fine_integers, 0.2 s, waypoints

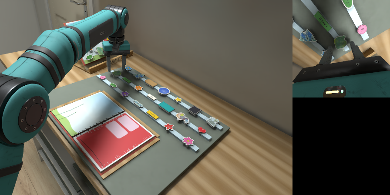R 890 422 54, 0 0 -100, -87 49 0, 55. Camera 345 -199 492, 64 50 -59, 66 -74 9
88987,42227,5376,-15906,27083,-17,5508

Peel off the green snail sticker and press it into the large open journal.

89072,42215,3881,-15942,27050,-27,1508
